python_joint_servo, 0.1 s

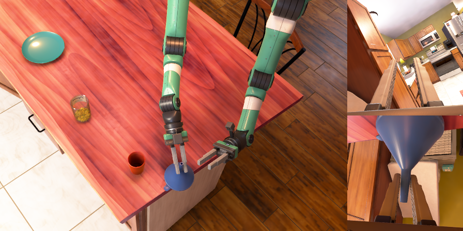R joints -24 29 57 30 -31 -35, 532 109 91, 65 58 -50, -66 75 0, 17. L joints 10 14 60 145 -49 12, 527 185 222, 86 -29 41, -12 -91 -40, 30. Torso joints 421. Base. Camera 1049 264 1355, -48 -19 -86, -47 88 6
right.servo_j([-0.424, 0.511, 1.003, 0.521, -0.543, -0.610])
right.gripper.move(0.017)
left.servo_j([0.176, 0.242, 1.047, 2.525, -0.857, 0.204])
left.gripper.move(0.030)
torso.move(0.421)
base.move(0.000, 0.000, 0.000)

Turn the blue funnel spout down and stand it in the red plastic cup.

right.servo_j([-0.422, 0.507, 1.018, 0.514, -0.555, -0.602])
right.gripper.move(0.011)
